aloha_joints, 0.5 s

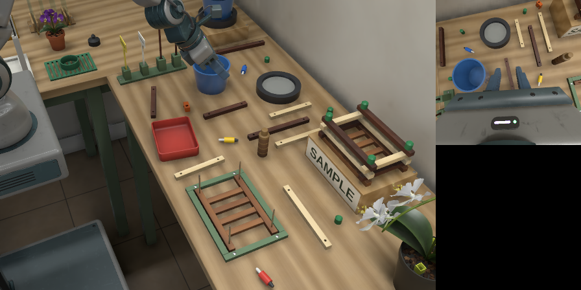R joints -10 25 -18 124 -37 -6 -136, 596 -56 142, 59 -10 -80, -16 -99 1, 33. Torso joints 538. Base. Camera 129 -933 828, 34 64 -69, 89 -46 1
[-0.182, 0.441, -0.309, 2.164, -0.647, -0.101, -2.379, 0.30, 0.538, 0.000, 0.000, 0.000]

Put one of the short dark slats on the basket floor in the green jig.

[-0.107, 0.584, -0.265, 2.163, -0.674, -0.266, -2.484, 0.30, 0.539, 0.000, 0.000, 0.000]
